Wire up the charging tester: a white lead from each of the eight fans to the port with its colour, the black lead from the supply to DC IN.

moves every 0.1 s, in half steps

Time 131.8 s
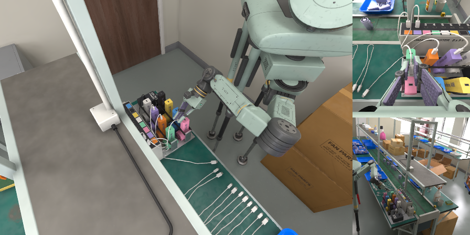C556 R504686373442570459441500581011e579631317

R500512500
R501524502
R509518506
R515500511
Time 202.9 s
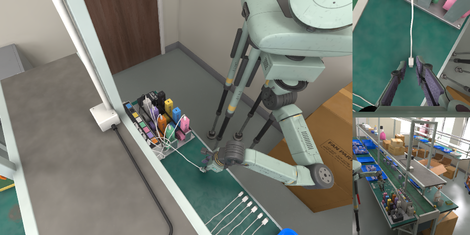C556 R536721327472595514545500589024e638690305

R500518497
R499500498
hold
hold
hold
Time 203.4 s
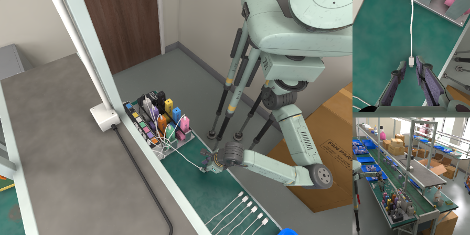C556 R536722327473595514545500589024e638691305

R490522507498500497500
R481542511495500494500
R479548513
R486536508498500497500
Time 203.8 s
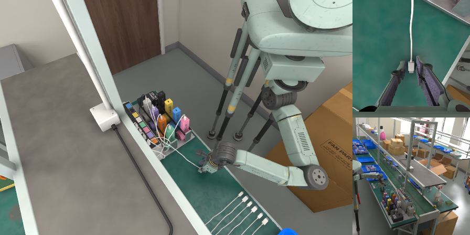C556 R533729328476596512545500589024e634692305

R492524506
R495514504
R497508500
hold
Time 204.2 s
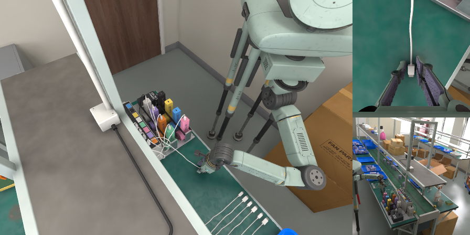C556 R532732329476596512545500589024e633693305

hold
R500500500500498500476
hold
hold
hold
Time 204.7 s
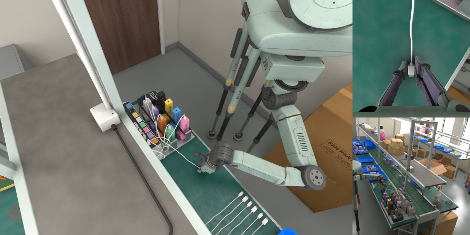C556 R532732329476596512545500589016e633693305

hold
hold
hold
hold
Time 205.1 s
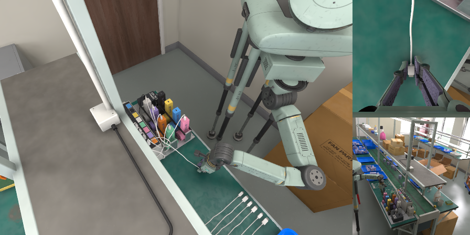C556 R532732329476596512545500589015e633693305

hold
hold
R497452500501496502500
R492406496504490505500
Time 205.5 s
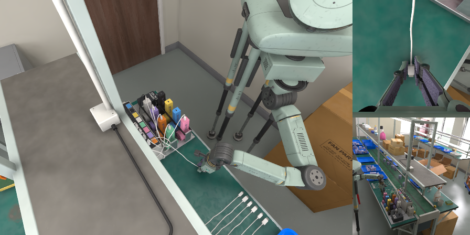C556 R531729329475596512544500590015e632692304

R485382493503484508500
R478384494504480509500e478454487
R474384492504478509500e473452487
R470388490504476512500e473448490
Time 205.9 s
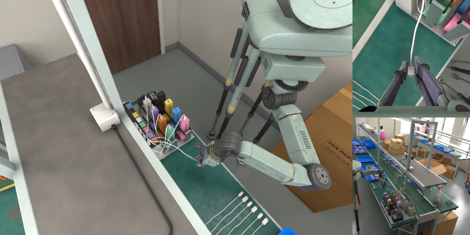C556 R528705327468594510531500595015e628682301

R467386489504474512500e471440491
R464388492504474512500e467440492
R459392498501474512500
R449394505501474514500
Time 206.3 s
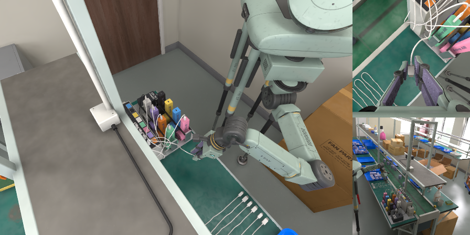C556 R520682326459591506513500599015e622669300

R440406519501474514500
R431424531499474513500
R420442546499474513500e425444510
R414460558499474513500e419454515
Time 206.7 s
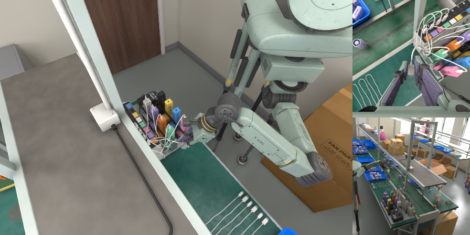C556 R507665332451587497495500600015e609655301

R411480568498474514500e414458521
R412494572498474514500e411462528
R411502575498474514500e409466535
R410506576497476512500
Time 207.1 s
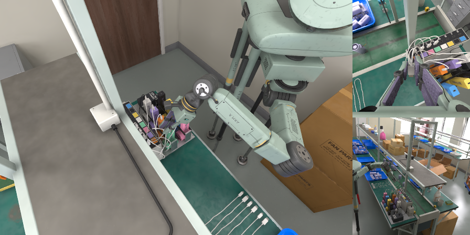C556 R488663346445583487476500597015e590647307

R411508575497476512500
R412510572495476514500
R408516565495476514500
R403522556494474512500
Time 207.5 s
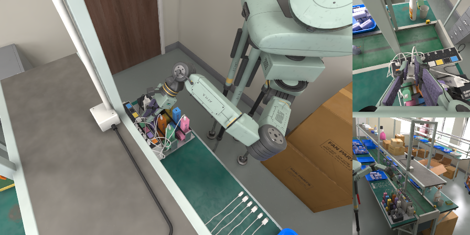C556 R469665361442577474459500591015e570640319

R401532540495476511500
R399540524494478512500
R405552505494482509500
R415562495495486506500
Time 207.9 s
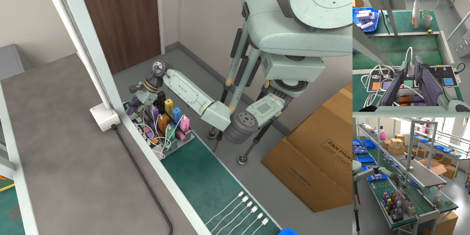C556 R449672367442572462445500584015e553641334

R433570490496492505500
R453570490498496504500
R475550493
R492524496
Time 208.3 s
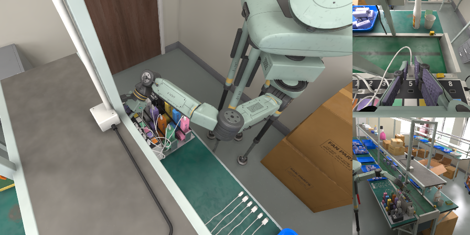C556 R438684366442570458441500581015e547648339

hold
hold
hold
hold
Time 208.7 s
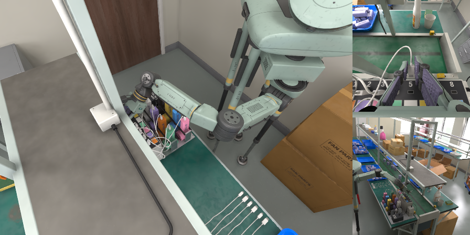C556 R438685366442570459442500581015e547648339

R500514500
R501524502
R506518505
R512502506
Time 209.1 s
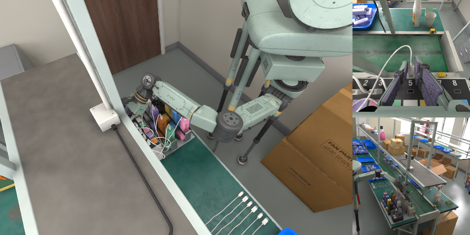C556 R439688367442570459442500581015e547650338

R514492509
R515492511
R520492517
R523492518
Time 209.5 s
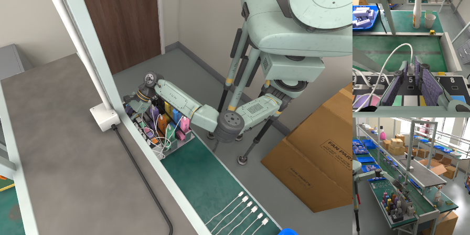C556 R441686368441569458441499581015e548649338

R523486518
R522482516
R525480517500500497500
R527484520
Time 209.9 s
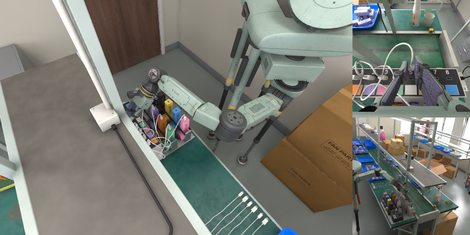C556 R446683371442570458441500581015e549647337

R523496518498500501500
R519504516
R513504508
hold
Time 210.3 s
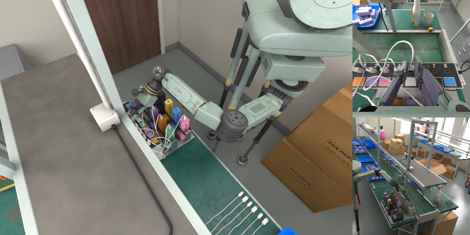C556 R449683374441569458442500581015e549646336

hold
hold
R501506502502498503500e498512497
R504510502505496504500
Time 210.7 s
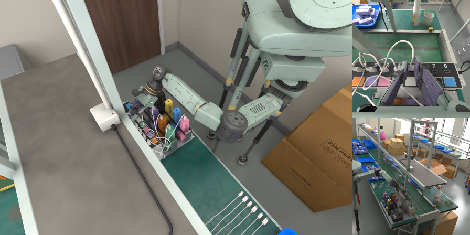C556 R449684374441569458441498581015e549647336

R503512500
R500508500501498502500
R500508500
R500510500
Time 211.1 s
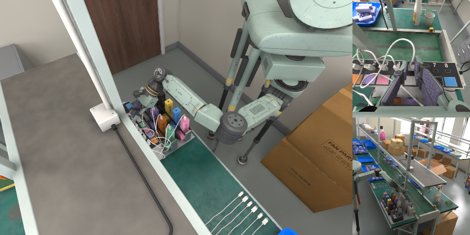C556 R449685374441569458440497580015e549648336

R500510500
hold
hold
R500514500
R500520500
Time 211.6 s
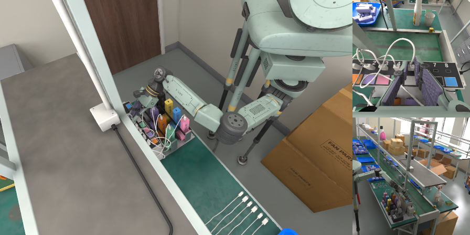C556 R450685374440568458440497580015e549648335

R499526498
R497528500
R497532500
R497530500
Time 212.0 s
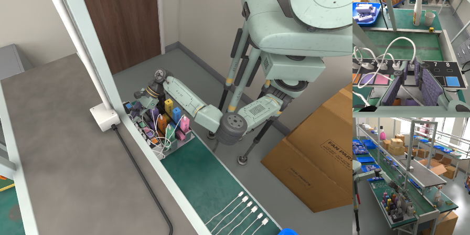C556 R450687374440568457440497580015e549649335

R499532498
hold
hold
R497516500
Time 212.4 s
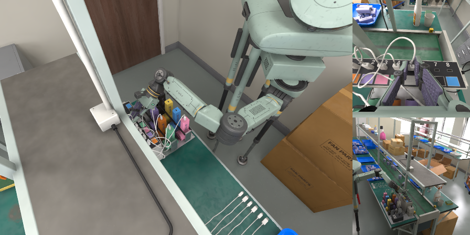C556 R450687374439567457440497580015e549649335

R497502500
R499498498
hold
R500498500
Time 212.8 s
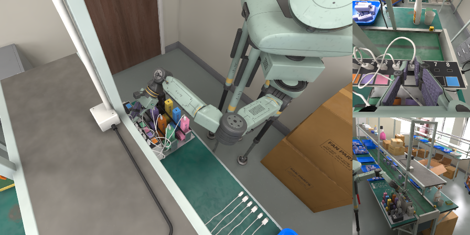C556 R449687374441569458440497580015e549649335

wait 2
R500500500
R498502501500500500510
hold
R500504500
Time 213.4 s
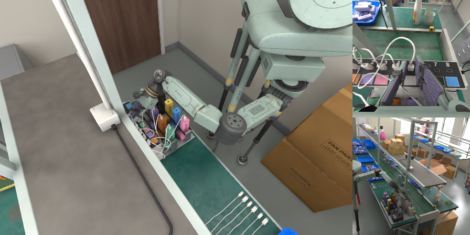C556 R449687374441569458440497580023e549649336

hold
hold
hold
R510488507
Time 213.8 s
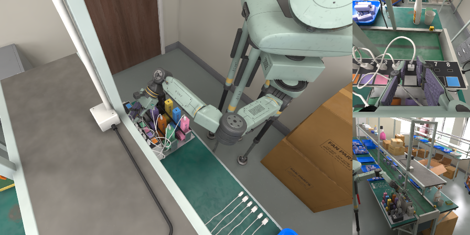C556 R449687374441569458440497580025e549649335

R521472515
R531456519
R539448516500500497491
R548440505504500495500
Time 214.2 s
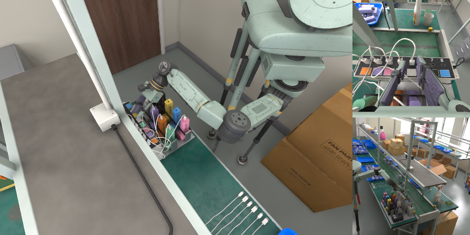C556 R457678377442570459440497580023e551645335

R557436493506500491500
R570440474507500490500
R580450461508500487500
R588468448509500486500
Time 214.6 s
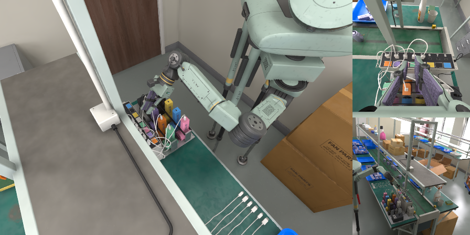C556 R471666372447576463440497580016e559639328

R593482441509500486500
R595494440509500486500
R597500439509500486500e586500445
R598506438509500486500e597494446
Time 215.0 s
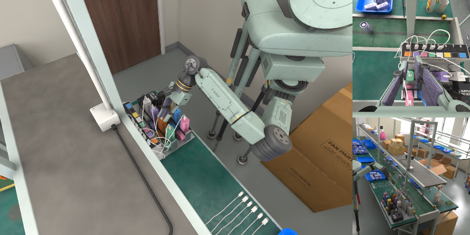C556 R491665360453583468440497580016e575639316

R597510436509500486500e599502450
R594518439509502486500e594516456
R594526439510500483500e609504462
R592532440508500484500e608508468
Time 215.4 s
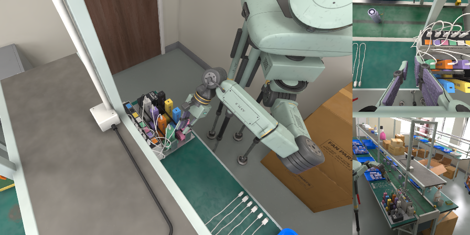C556 R511669347462589474441498580016e597640306

R592538440509500486500
R586544442509500486500e605524480
R588548441509500486500e612514490
R586548442509500486500
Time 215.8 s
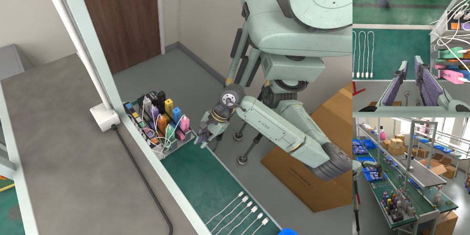C556 R529678335470593480441498581016e619644302

R586550445509500486500
R585556443509500486500
R583554444509500486500
R581552445509502486500
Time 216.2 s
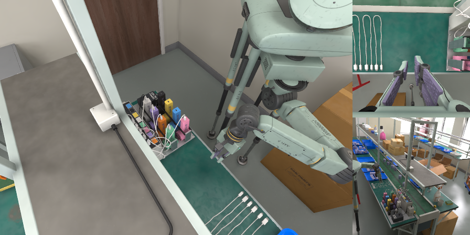C556 R546689323479597486441498581016e639654303

R583552444508500484500
R586554445507500485500e588512529
R584554446508500487500e585506535
R584556446508500487500
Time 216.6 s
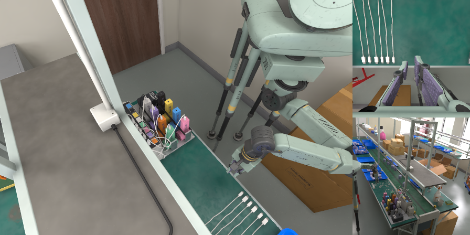C556 R564700312488599492442499581016e657659308

R577560449509500486500
R569570452509500486500
R559576459508500487500
R543578471505500489500
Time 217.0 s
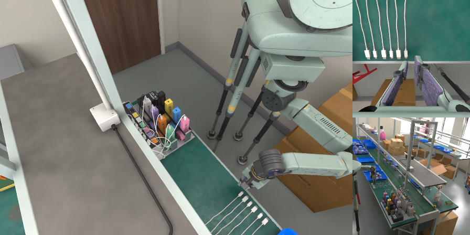C556 R578715303497600499442499581016e668666314

R530574480504500492500
R515546489
hold
R500500500
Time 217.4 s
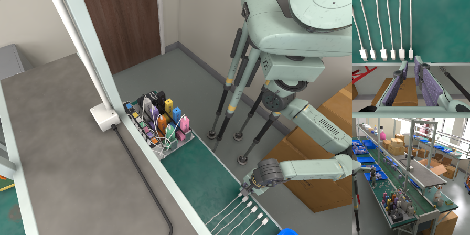C556 R580723301499600500442499581016e670670315

hold
R497502500
R486516491
R474532482
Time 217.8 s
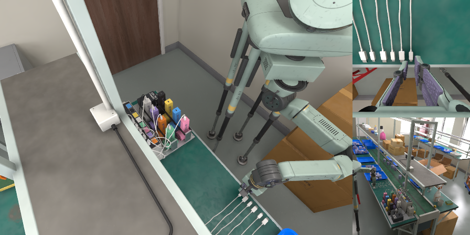C556 R579725300499600500442499581016e669671314

R473538480
R479536485
R490528493
R495526496
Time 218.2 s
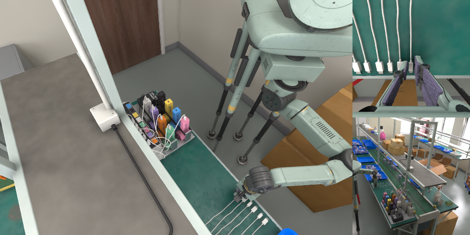C556 R575732297500600500442499581016e664674312

R497516500
R498508501
R498504504
hold
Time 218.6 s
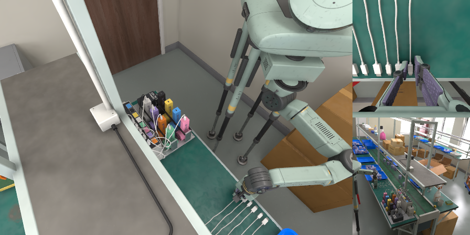C556 R575734297499600500442500581016e664675312

R498502501499500498484
hold
R500500500500500500500
hold
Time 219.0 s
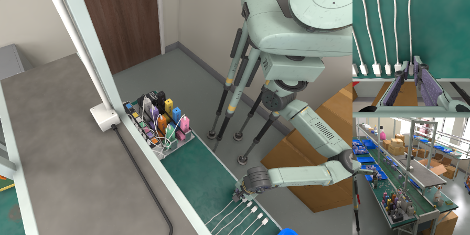C556 R574734297500600500442500581012e664675312

R500500500
hold
hold
hold
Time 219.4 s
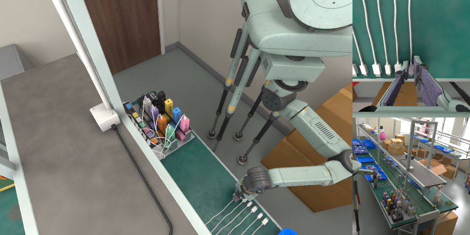C556 R574734297500600500442500581011e664675312

hold
hold
R492456506497500502500e499488498
R482412513496500505500
R468394524494500509500
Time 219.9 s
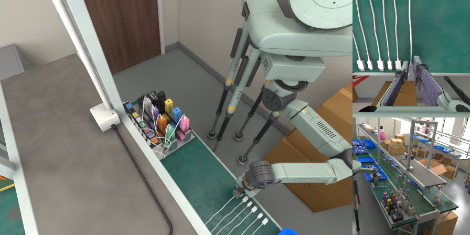C556 R572722299497600498442500581011e663672311

R455402530494500509500
R444410536493500510500
R436414542491500511500
R433416544491500514500
